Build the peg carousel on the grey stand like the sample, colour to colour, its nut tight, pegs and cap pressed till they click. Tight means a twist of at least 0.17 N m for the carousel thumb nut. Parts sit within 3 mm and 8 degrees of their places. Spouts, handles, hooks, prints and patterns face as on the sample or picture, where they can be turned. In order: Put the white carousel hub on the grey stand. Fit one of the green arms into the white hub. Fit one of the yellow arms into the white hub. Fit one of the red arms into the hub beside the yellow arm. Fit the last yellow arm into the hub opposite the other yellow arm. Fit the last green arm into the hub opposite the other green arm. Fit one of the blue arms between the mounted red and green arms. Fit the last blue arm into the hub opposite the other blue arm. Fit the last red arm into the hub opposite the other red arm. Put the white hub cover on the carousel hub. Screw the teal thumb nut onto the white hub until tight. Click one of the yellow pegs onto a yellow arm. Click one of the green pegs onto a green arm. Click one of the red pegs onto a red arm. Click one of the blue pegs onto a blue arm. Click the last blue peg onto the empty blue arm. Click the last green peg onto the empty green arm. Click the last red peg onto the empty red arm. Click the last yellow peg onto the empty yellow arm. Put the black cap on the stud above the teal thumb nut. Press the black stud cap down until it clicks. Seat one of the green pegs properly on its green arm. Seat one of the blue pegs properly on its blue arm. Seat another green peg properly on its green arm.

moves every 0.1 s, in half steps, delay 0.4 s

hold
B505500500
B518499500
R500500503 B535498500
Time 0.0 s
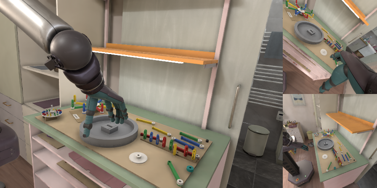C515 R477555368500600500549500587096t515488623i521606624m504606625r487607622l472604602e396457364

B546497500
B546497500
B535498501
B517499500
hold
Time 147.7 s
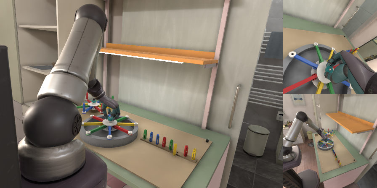C515 R467595477498600509600501503017t516530624i524560625m506564625r490540561l479540555e459482405

R498500496498548505500
Rt501535484r500501498l500501498
R497500497
hold
Rt500535484r499502499
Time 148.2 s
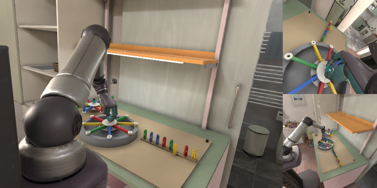C515 R467595477499600508569506427017t517530624i524560625m506564625r490541558l479541553e461496416

R496502495t499519494i499492498m500490497r500501500
R495502493t501500500i500499500m500499500r500499500
R495504493t500498500i500502500m500502500r500499501
Rt499496500i499504500m500504500r500499500
R496504495502476499500t498491499i500511500m500511500r500499502l500499501
R498502496503436497500t497490500i500513500m500511500r500499504l500499503
R501498497504396494500t498493500i499512500m500506500l501498506
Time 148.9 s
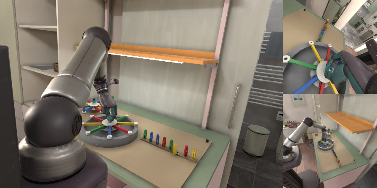C515 R466595477499600507566506425019t517529624i524561625m506564625r490542556l478542551e461497417

R503496497502374490500t499498500i499504500r500500506l500500504
R501496497502366490500t499501500l500500502
R501498497503364488500i500498500r500500504l500500502
R501498497504364489500
R501498497504366489500r500500502
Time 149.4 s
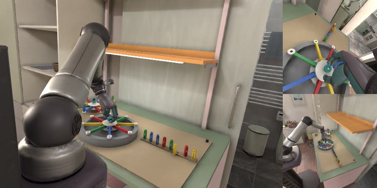C515 R465596477498600508584506445042t516518624i524575625m506576625r490541559l478540554e460493414

R501498497504366489500l500500502
R501498497504366489500
R499498494502368490500
R499500492500374491500e580490463
R499500492500378491500l501499501e619508468
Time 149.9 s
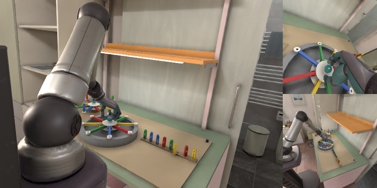C515 R466595477498600508593499538041t515519624i523575625m506575625r490540565l478540557e463480403

R502500495502376490500
R505496496503384492500
R507496497504420494500
R506496498504458498500
hold
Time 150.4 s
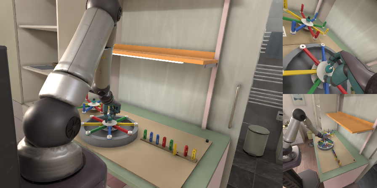C515 R465596476498600507525494597041t515519624i523575625m506575625r490541566l478539559e474475394

hold
R502498499
Rt500502500i500499500m500498500
R503496501t500504500i500496500m500496500
R503496501t500504500m500496500
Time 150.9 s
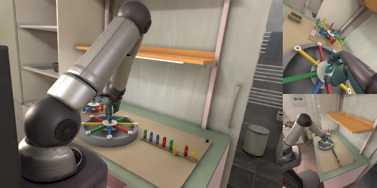C515 R466596476499600508472492596041t515519624i523575625m506575625r490540566l479539560e494480390

R503496503t500504500i500496500m500496500
R503496501500502500500t500504500i500496500m500496500
R502498499499530503500i500496500m500496500
R499498498498570505500t500504500i500496500m500496500
R498500496499600507500t500504500i500496500m500496500e360460528
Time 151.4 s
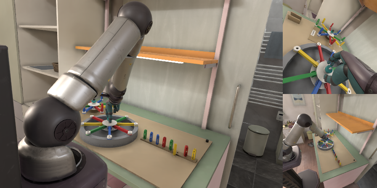C515 R466595477498600508472492596035t515522624i523572625m506571625r490540566l479539560e494481390

R499496498499612507500t500504500i500496500m500496500
R504496498499614507500t500499500i500496500m500501500e368482527
R504494498500620509500i500498500
R505498496498626510500t502515496i499495498m500493497r500500499l500501499e450520535
R503500492496632511500t503530490i498489496m499486495r500500497l500500497
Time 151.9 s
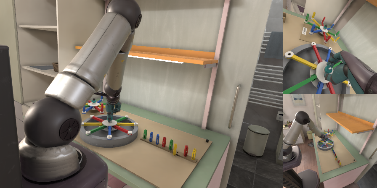C515 R466595477498600507501493600025t515527624i523566625m506566625r490540566l479539560e483477392

R500502491494634511500t505538483i498484493m499482492l501500497
R499500492494636511500t505536484i498483494m499484493r500500497l501500497
R498500494494636511500m500483493r500500497l501501497
R498500494496636511500t504535485i497483494
R498500494496634511500r500500497l500500498
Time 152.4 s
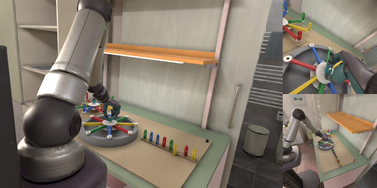C515 R466595478498600509576496564020t515528624i523563625m506564624r490540565l479539559e464477398

R498500494496634511500t504535484r499500497l500500498
R498500496497624512500
R498500496498586510500r500501498l500501498
R498502496498546505500
hold
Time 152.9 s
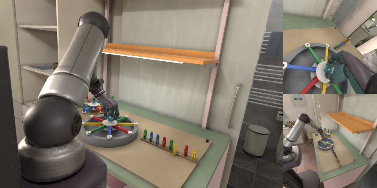C515 R466595477499600509596504473019t515529624i524562625m507564624r491540560l479540555e460488410

Rr499501499l500501499
hold
Rt504534486i497484494m499484493
Rt502517495i498492498m499492497
R498504496t500499500i500501500m500500501r501500501l500499500
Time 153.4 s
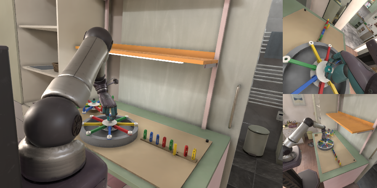C515 R466595477499600507566506425019t515529624i524562625m507563624r491541557l479541552e462498417

Rt500498500i500502500m500502500
Rt499497499i500504500m500505500
R500504496502472499500t499490499i500511500m500512500r500500502l501500502
R501502497503430497500i500513500r500498503l500499503e487460475
R503498497503392492500t500494500i499509500m500506500r499499506l500499503
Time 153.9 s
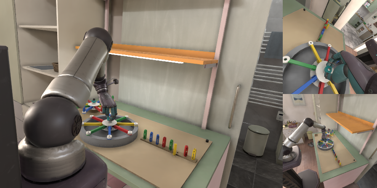C515 R466595477499600507565506424021t516527625i524563625m506564625r490542557l478541552e462498417

R501496497504372489500t500499500i500502500m500501500l500499505
R501496497504366489500r500500504
R501498497502366490500t500501501r500500502l501500504
R501496497502366490500r500500502
R499498498503366488500e516446441
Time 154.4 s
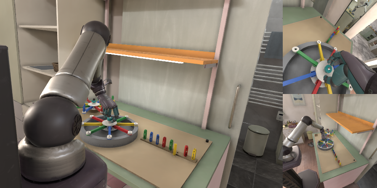C515 R466596477498600508589505455043t515518624i524576625m506575625r490540562l478540555e461493414

R499496498504366489500t500501500
R498498496504366489500
R499498494502370490500e552474458
R499500492502374490500e588492466
R499500494500378491500e626512469
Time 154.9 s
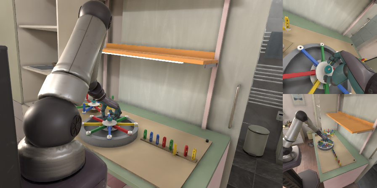C515 R466596477498600508588498548041t515519625i524575625m506575625r490540566l479539559e463480402

R500500496503376492500
R504496498504388494500
R508494499505424496500
R506494499504462498500
hold
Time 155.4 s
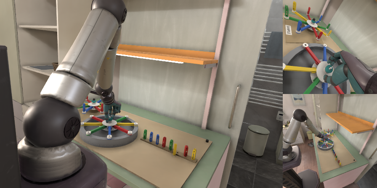C515 R465596477499600507515493599040t515520625i524575625m506575625r490540566l479539559e475475394

hold
hold
hold
R502498499500500500500t500504500i499498501m500497501
R502496499t500505500i499496501m500496501
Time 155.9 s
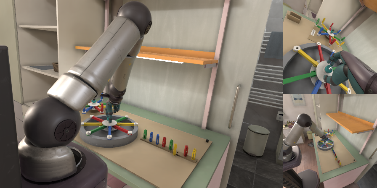C515 R466596476498600508472492596040t515520625i524575625m506575625r490540566l479539559e494481390

Rt500505500i500496500m500495500
R501496497500506500500t500505500i500494500m500494500
R501498497499540503500t500505500i500494500m500494500
R499500498499580507500t500505500i500495500m500495500
R499498498500604509500t500505500i500494500m500494500
R501498497499610507500t500501500i500499500m500498500
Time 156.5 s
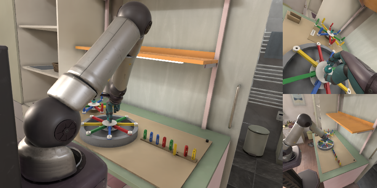C515 R466595477498600508472492596032t515524625i524571625m506570625r490540566l479539559e494481390

R502496499499610507500t502514496i499494498m500493497r500500499l500500499
R502496499499616507500t504528490i498488496m499487494r500500497l500500497e400502530
R503496497498624510500t506538482i497482493m499482491
R501500493496630511500t506536483r500500497
R501500493496634511500t505536483i497481493m499481491r500500497l501501498
